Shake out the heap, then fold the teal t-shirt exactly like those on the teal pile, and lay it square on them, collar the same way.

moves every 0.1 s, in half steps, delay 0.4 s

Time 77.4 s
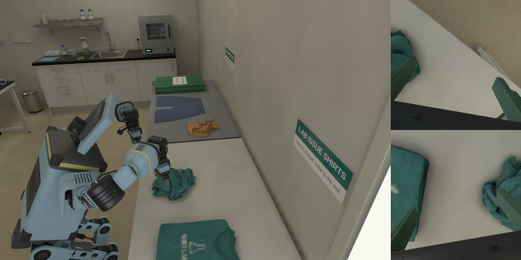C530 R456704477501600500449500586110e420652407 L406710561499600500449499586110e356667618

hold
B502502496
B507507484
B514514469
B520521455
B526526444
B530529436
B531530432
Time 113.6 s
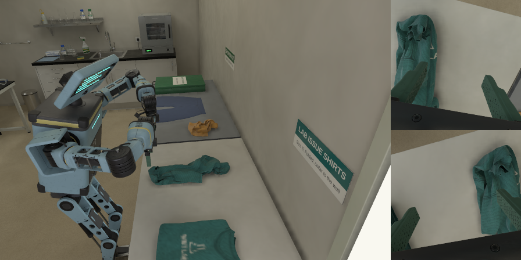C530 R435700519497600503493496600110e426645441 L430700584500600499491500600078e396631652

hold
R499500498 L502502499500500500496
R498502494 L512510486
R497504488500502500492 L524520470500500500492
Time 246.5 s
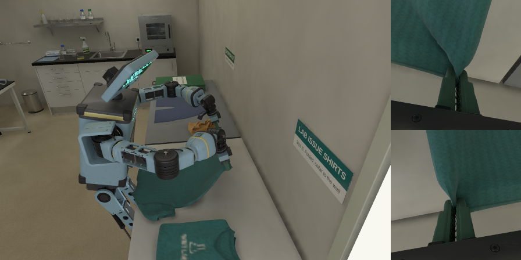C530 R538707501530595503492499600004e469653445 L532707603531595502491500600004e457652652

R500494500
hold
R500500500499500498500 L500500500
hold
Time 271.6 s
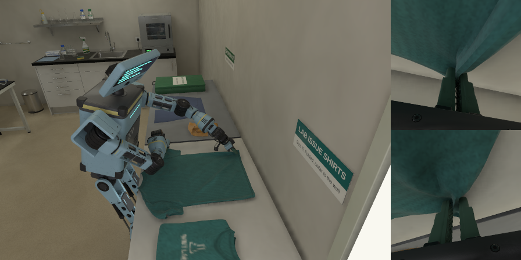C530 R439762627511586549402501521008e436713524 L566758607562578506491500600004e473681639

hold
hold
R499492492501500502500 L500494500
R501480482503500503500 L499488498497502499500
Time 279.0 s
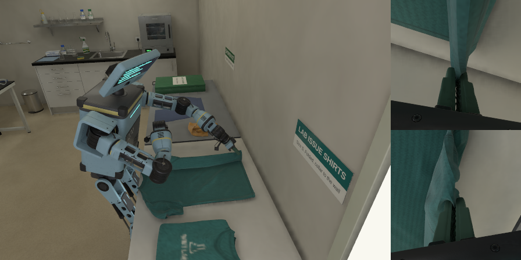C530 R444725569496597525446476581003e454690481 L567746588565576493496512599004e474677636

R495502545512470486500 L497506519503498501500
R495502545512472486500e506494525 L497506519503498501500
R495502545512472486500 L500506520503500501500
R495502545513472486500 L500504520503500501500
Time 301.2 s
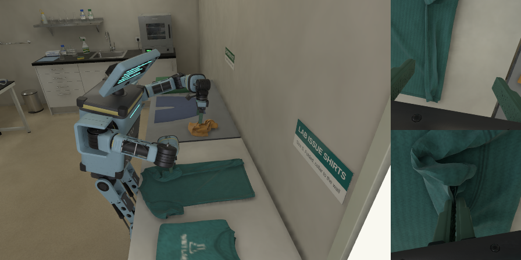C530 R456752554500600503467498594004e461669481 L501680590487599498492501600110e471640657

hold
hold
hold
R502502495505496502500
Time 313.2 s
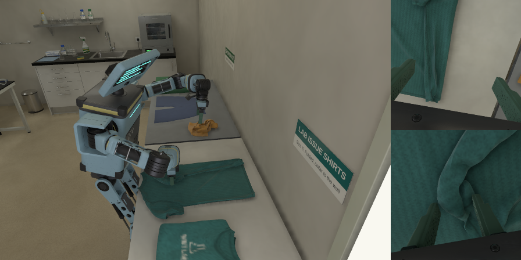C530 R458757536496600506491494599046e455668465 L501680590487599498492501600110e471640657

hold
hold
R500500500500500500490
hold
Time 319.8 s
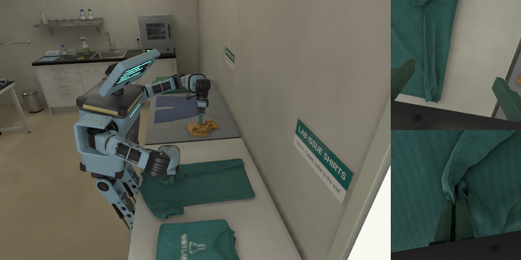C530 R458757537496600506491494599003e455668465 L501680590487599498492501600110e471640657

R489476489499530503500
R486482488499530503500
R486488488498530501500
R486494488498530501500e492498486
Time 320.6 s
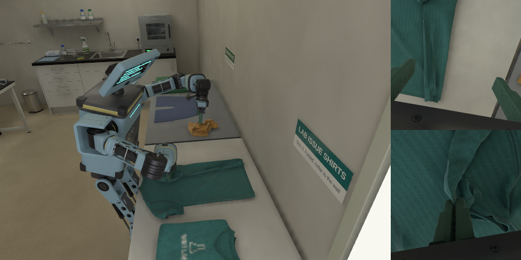C530 R455749533496600506525496597003e452666459 L501680590487599498492501600110e471640657

R483510481500528500500
R486512482498524501500
R489510485498518501500
R492510491501512502500
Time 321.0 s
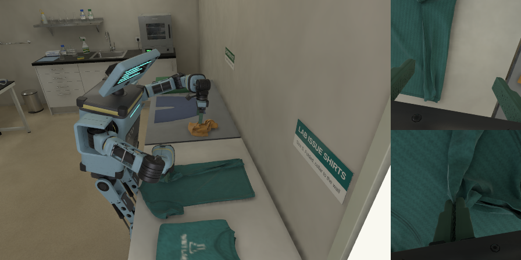C530 R452750530495600506547497588003e449667456 L502680590487599498492501600110e471640657

R496506495501506502500
hold
hold
hold
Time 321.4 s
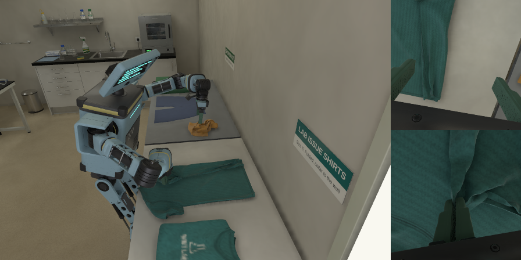C530 R449752526496600506562498578003e446670452 L501680590487599498492501600110e471640657

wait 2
R506516499
R511530500
R508522499
R504508498
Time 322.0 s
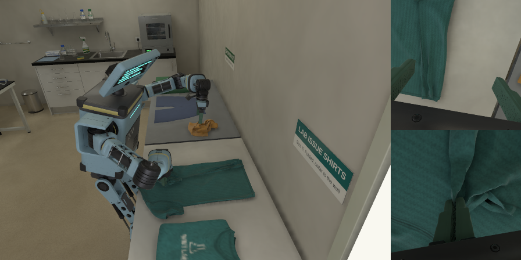C530 R448753525496600506564498577003e445670451 L501680590487599498492501600110e471640657

hold
R500500500
R500500500500502500508
hold
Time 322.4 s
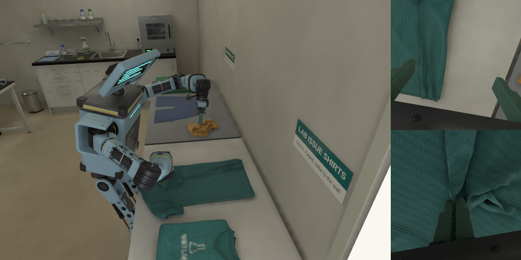C530 R450757525495600506564498577003e445672452 L502680590486599498492501600110e472640657

hold
hold
hold
hold
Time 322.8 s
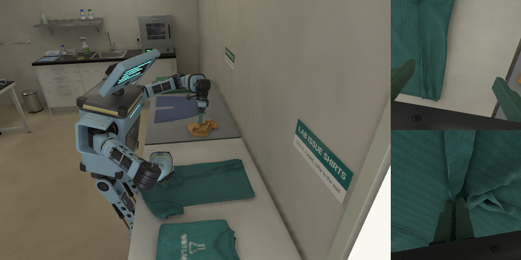C530 R450757525496600506565498576009e445673452 L501680590487599498492501600110e471640657

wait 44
R500500500500500500510
hold
hold
hold
R500500500500500500511
hold
hold
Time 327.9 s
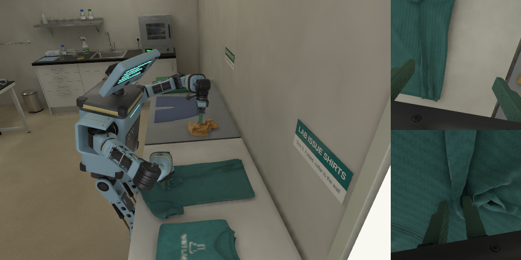C530 R450757525496600506565498576021e445673452 L501680590487599498492501600110e471640657

hold
R500478500
R499456498
R501432493499498498503e498454486
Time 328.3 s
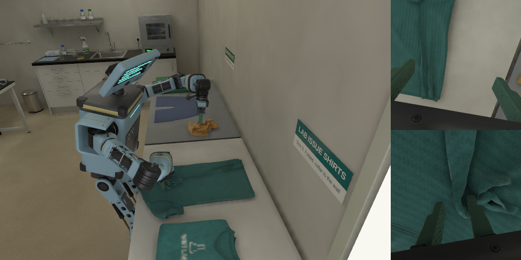C530 R450757525496600506565498576032e445673452 L501680590487599498492501600110e471640657

R503416488500496500506e496442480
R510414478500486500500e486440473
R513426470500476500503e479446470
R518440466500470500500
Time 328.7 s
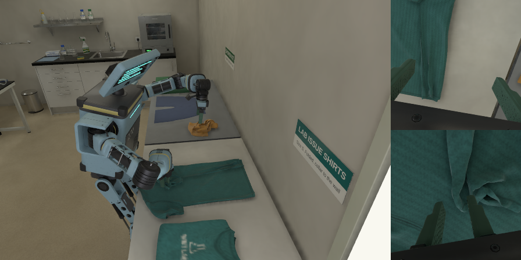C530 R450751525496600506565498576032e445670451 L502680590487599498492501600110e471640657

R520456465500468500500
R521470467500466500500
R520478470502468499503
R519484472502472499500
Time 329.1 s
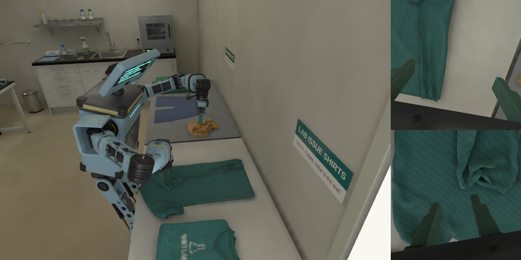C530 R452733520496600506554497584041e442657445 L501680590487599498492501600110e471640657

R516490476499474498500
R514496481499480498500
R509498485500486500500
R505498491500492500500
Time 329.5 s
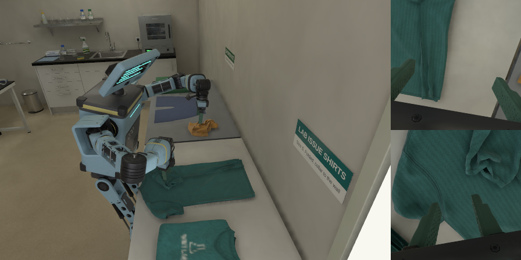C530 R457726513496600506532495595044e437652439 L502680590486599498492501600110e471640657

hold
hold
hold
L486512493501500502496
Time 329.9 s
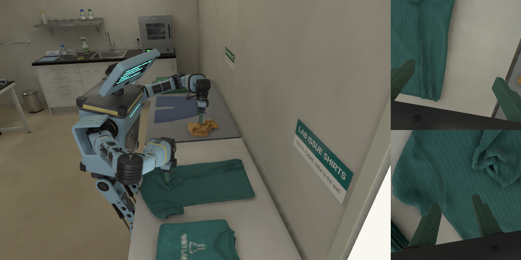C530 R459725509496600506518495598044e434651437 L502680590487599498492501600110e471640657

L470528485502500504487
L451544477500500504500
L441552473498500505492e502520506
L435556471499500507500
L433558470501500506491
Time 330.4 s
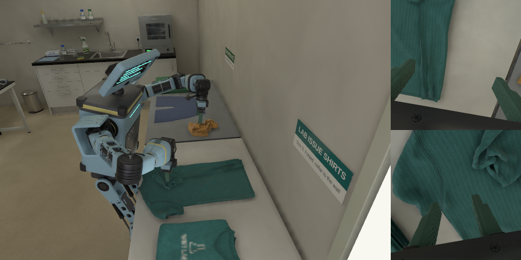C530 R459725509496600506518495598044e433651437 L500681590486599498492500600106e471640657

L433556470500500504500
L435556469499500507494
L441552473499500507500
L449546476500500504496
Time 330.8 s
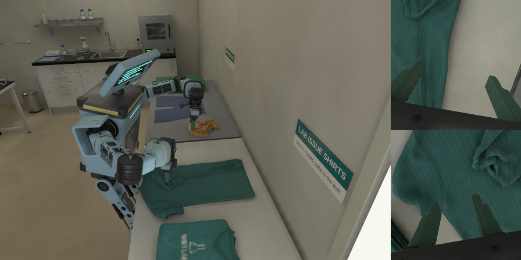C530 R459725509496600506518495598044e434651437 L488692584482598498492500600089e472645658

L460534482499500503500
L471524488499500503500
L484512494
L497504497
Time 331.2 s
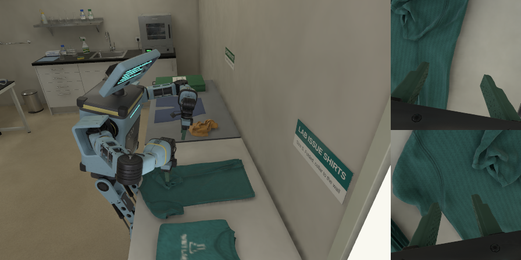C530 R459725509496600506518495598044e434651437 L474704578478598498492500600074e474652655

hold
hold
L503520497499500494496
L508546492501500487488e502508490
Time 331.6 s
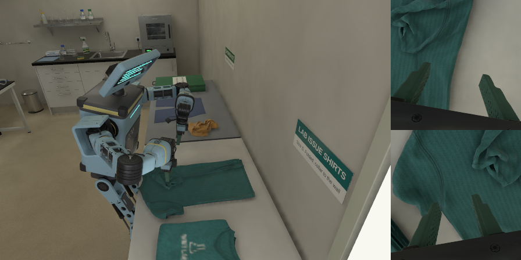C530 R459725509496600506518495598044e434651437 L467710575476597498492500600070e474655653

L512572488503500481500
L518588486503500477492
L516598487501500478500
L514598487501498482492
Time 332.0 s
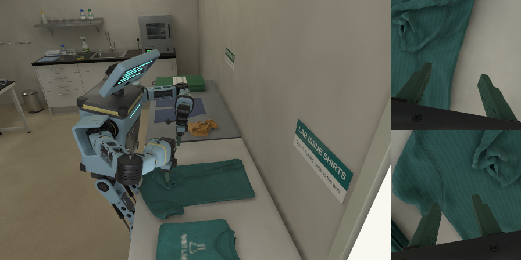C530 R459725509496600506518495598044e434651437 L467713574479598498492501600059e474656653

L511598489499500487500
L509596492499500492500
L508588494500500496500
L507576497
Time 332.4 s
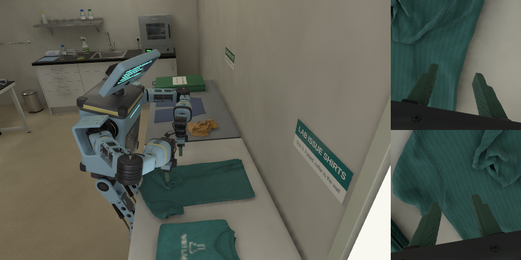C530 R459725509496600506518495598044e434651437 L471733571495600500492500600043e475663648

L504558498
L502542499
L503522501
L500508500
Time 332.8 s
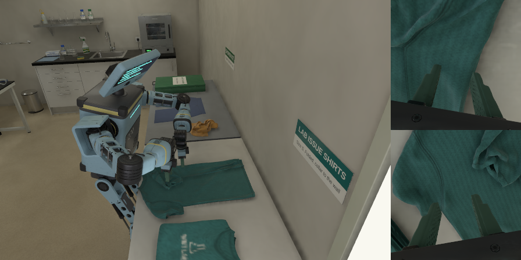C530 R459725509496600506518495598044e434651437 L473753570500600500492500600042e474674644

hold
hold
L500498500500500500490
hold
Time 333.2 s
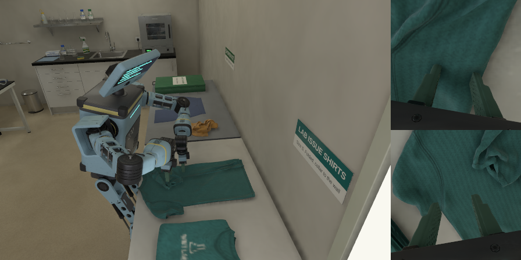C530 R459725509496600506518495598044e434651437 L473760569500600500492500600042e473679642

hold
hold
hold
hold
hold
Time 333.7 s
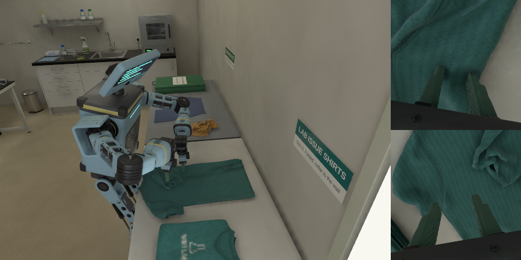C530 R459725509496600506518495598044e434651437 L473760569500600500492500600032e473679642

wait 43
L500500500500500500490
hold
L500502500500500500494
hold
L500500500
L500498500500500500490
hold
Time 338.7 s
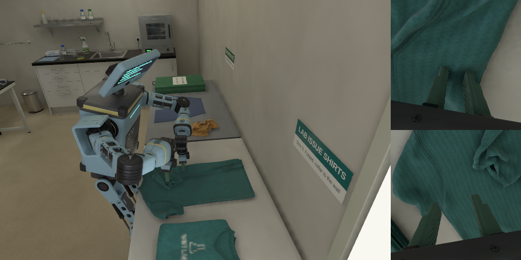C530 R459725509496600506518495598044e434651437 L473760569500600500492500600019e473679642

hold
hold
L500502500500500500495
hold
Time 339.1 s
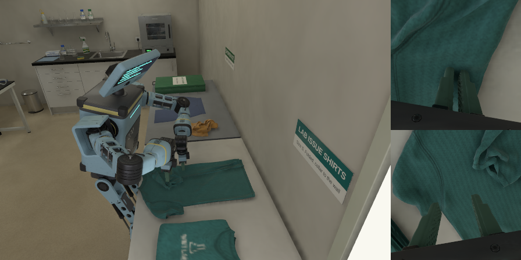C530 R459725509496600506518495598044e434651437 L473760569500600500492500600008e473679642

L500500500
hold
hold
hold
hold
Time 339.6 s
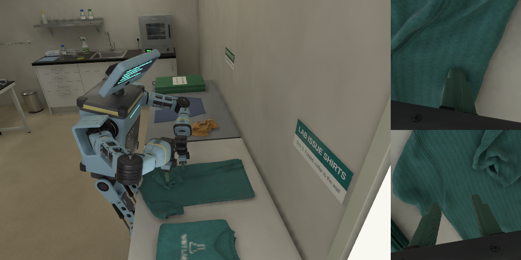C530 R459725509496600506518495598044e434651437 L473760569500600500492500600000e473679642

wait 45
L501504502
L499506503
L499504507
L499502513
L500500515
L498500516
L498500516
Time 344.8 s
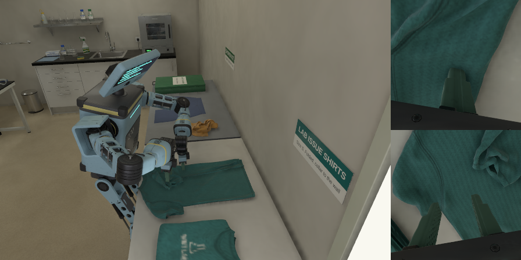C530 R459725509496600506518495598044e434651437 L473761570500600500492500600000e473679643

L500500515
L500500511
L499502507
hold
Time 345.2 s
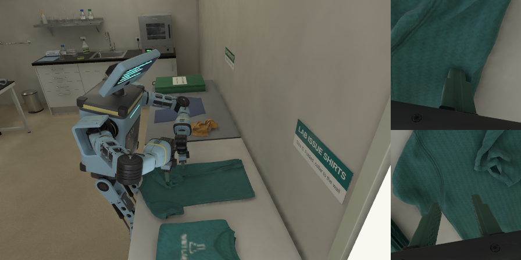C530 R459725509496600506518495598044e434651437 L473761573500600500492500600000e472679646

hold
hold
L499500507
L498500512
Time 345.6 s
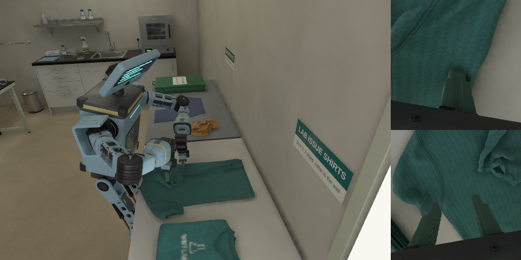C530 R459725509496600506518495598044e434651437 L473761575500600500492500600000e472679648

L499500513
L500500511
L501500506
Le500492500
hold
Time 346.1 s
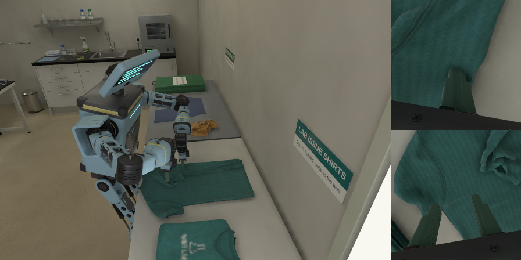C530 R459725509496600506518495598044e434651437 L472761577500600500492500600000e471679649

hold
hold
hold
L500482500
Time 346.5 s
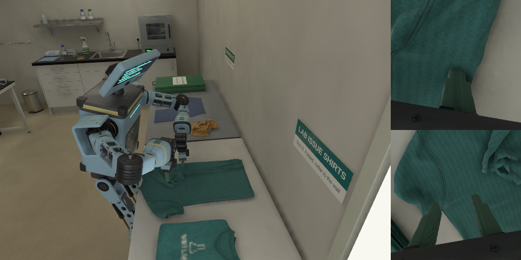C530 R459725509496600506518495598044e434651437 L472761578500600500492500600000e471678650

L498462501500500500512
L498438501
L497422499499500503521
L492416497499500507500
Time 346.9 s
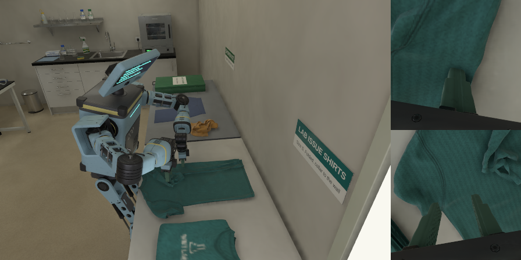C530 R459725509496600506518495598044e434651437 L472761578500600500492500600000e471677650

L488418498501500513514
L484416498501500517500
L481420497499500518506
L483438496498500516500
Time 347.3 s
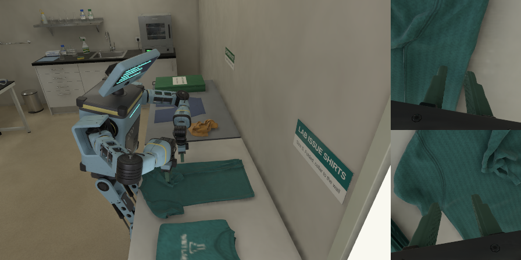C530 R459725509496600506518495598044e434651437 L472746578499600499492501600026e472671653

L490460496498500512500
L496480500
hold
L500500500501500502500
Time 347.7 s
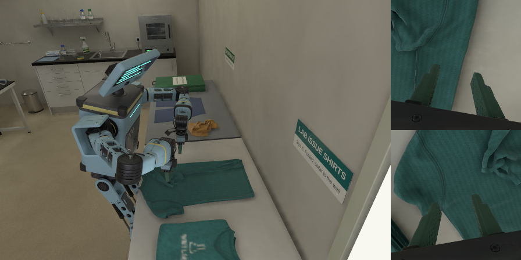C530 R459725509496600506518495598044e433651437 L468728577487599498492500600045e473663655

hold
hold
hold
B500497503
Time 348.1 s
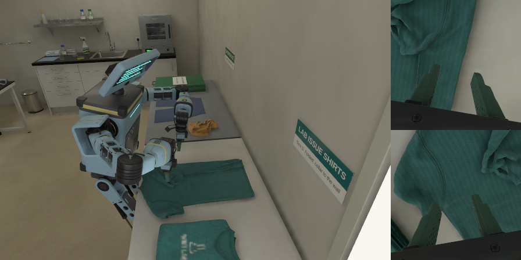C530 R459725509496600506518495598044e434651437 L467725577483599498492501600045e473661655

B500493507
B500488512
B500483516
B500479521
B500475525
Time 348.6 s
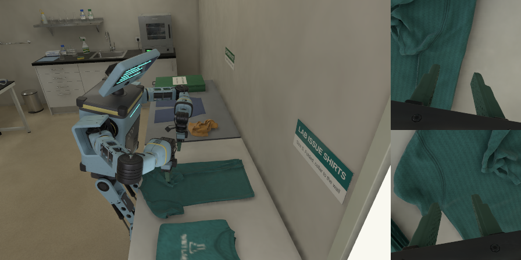C530 R459725509496600505517495598044e434651437 L467725577483598498491500600045e473661655

B500472529
B500469532
B500466534
B500464535
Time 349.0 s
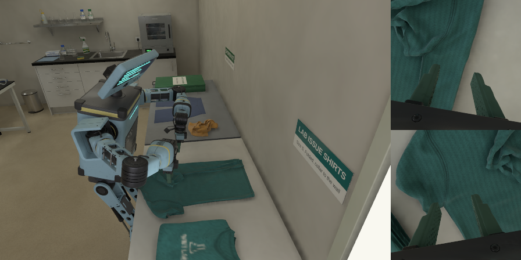C530 R462725505496600505512495599044e439651432 L466725574483598497486500599045e468661652

B500464536
B501464536
B501464536
B500465535
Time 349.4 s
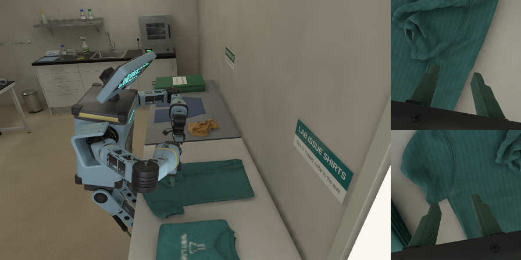C530 R466725499495600505502495600044e451651425 L463725568483598495476500597045e458661646

B500467533
B500470530
B500473527
B500476524
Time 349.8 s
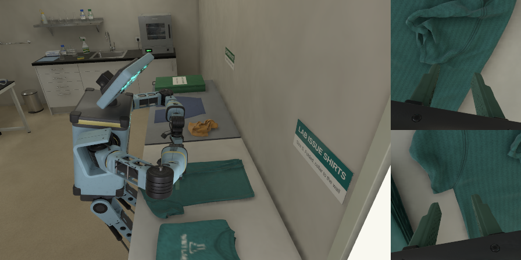C530 R472725492495600504490495599044e465651417 L462725561484598494465500594045e447661638

B500480521
B500485516
B500490511
B500494506
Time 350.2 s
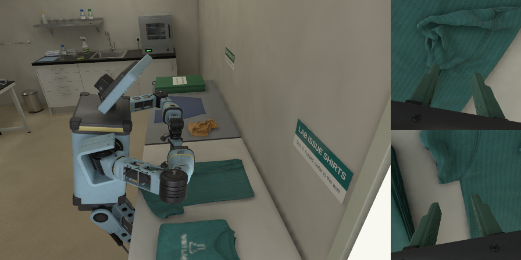C530 R477725488494600504482495598044e478651412 L461725555484598492457500590045e439661630

R499500503
hold
hold
R516498502499502498500 L496500480497502499500
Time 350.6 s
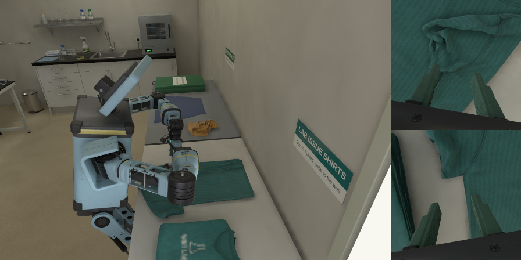C530 R480725486494600504477495597044e485651410 L460725552485598492453500588045e435661626

R536496504499504494503 L492500456496504495503
R556494509500506489500 L488502431493504494500
R570494511499506487500 L484504416491504493500
R577496513498506486500 L481506410491506493500
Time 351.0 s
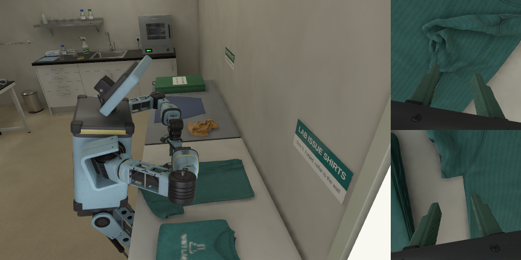C530 R480725486494600503477495597044e485651410 L460725552485598491453500588045e435661626

R578496515498508486503e509490522 L483506409492506492505
R576498515501508487500e510490524 L484508407492506492500
R574498516501506487500 L486508406490504491500
R574502516501504487500 L485512409491504493500
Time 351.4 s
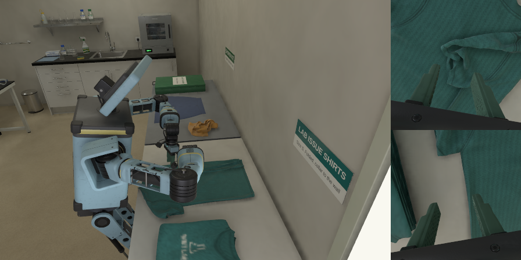C530 R494724488502600503481498598047e486650412 L457725536489598486456508590048e440663619

R575498518500504485500 L486512410492504492500
R573502519501504487500 L486518410492504492500
R572504521503504488504 L488524410491504493503
R570506522502504488500e510502533 L488528411493502494500
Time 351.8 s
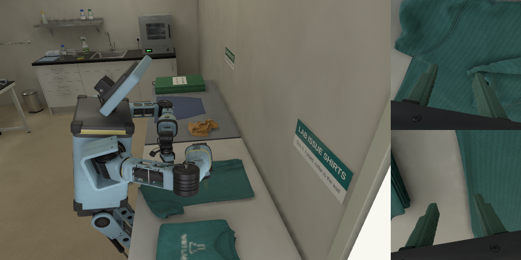C530 R511724491512599502486500599050e489649417 L454727515494598481460516590050e448667605

R568508521501504487500e511502537 L488532416493502494500
R561508520502502488500e509506531 L489530424493502494500
R551510517501502491500e507510527 L492530436496502495500
R541506515501502493500e505506522 L496522450496500495500
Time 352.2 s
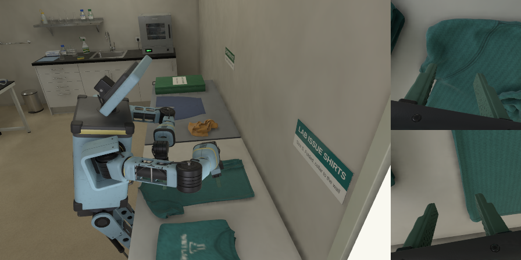C530 R527724495522598502489500599054e491651424 L451732495498597475464523591053e452672588

R526506511502500495500 L496518465497500497503
R513502505 L499508483
R505500502
L500500500
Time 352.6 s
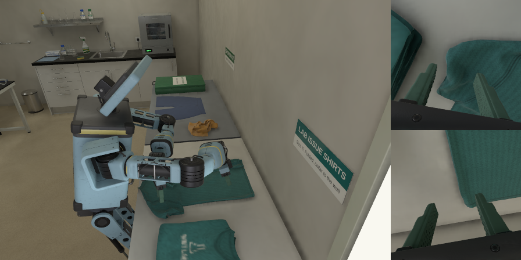C530 R540726499529596502492501600054e493652431 L449738479502596472466527590053e453678573

hold
hold
hold
R514508503500500496500 L499504498500502500497
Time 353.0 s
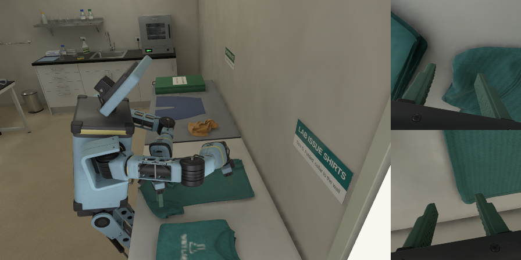C530 R543727500531595503492500600054e493653433 L448740476503596471467528590056e453679569

R532518508501500491500 L501510497
R545530514502500488500 L503516497500504500500
R556538515502500484497 L503520497499506498500
R561544515503500481500 L503522497
R558548514502500480500e501532539 L505524496501504497497
